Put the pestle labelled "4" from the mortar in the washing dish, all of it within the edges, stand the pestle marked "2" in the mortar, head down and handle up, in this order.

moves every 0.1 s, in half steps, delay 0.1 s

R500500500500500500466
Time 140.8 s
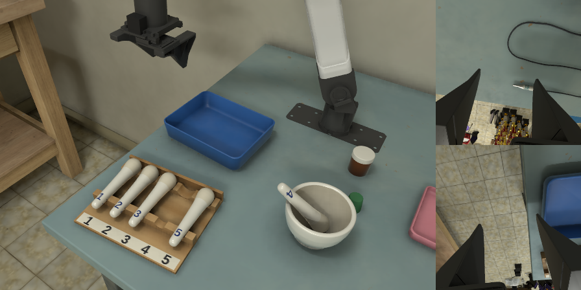C542 R480596414500600501582501443075 L642597242499600501583501445075

R504496486497504504500
R509492467494508511500
R524484437491520519500
R543476403488532526500
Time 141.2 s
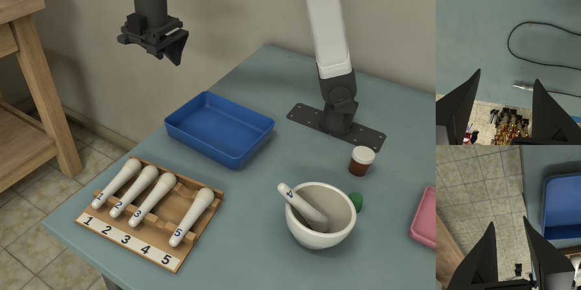C542 R481597413500600501581500442041 L642597242499600501583501445075

R559462378486542536500
R568454365485552544500
R572458361485560546500
R574468362483568546500
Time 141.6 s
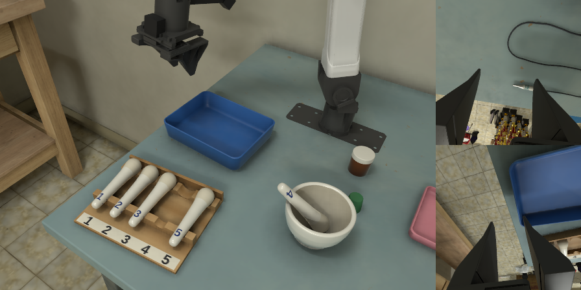C542 R490593398487599498573508432041 L642597242499600501583501445075

R572478361481572546500
R572486361479574545500
R572488361477578545500
R570488361475580547500
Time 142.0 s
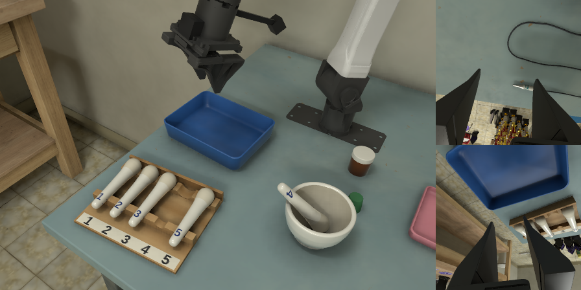C542 R503589378469595495555514417041 L642597242499600501583501445075

R570490363477582545500
R573494368483582542500
R573498372483584542500
R570500373483586544500
